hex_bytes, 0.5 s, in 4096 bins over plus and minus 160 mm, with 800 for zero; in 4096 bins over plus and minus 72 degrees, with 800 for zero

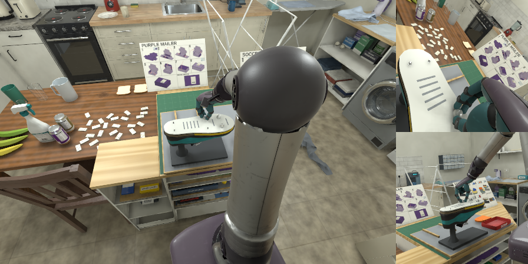R 30 524 543, 1 100 -1, -67 2 74, 9, tips 15 33 124, 25 57 125, 7 58 125, -10 43 56, -22 41 51. Base. Camera 753, 0 76 65, 100 0 0

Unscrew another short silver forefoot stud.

8018037FC7FC8021E0FFF800800800800800800800800800800800800800800800800800800
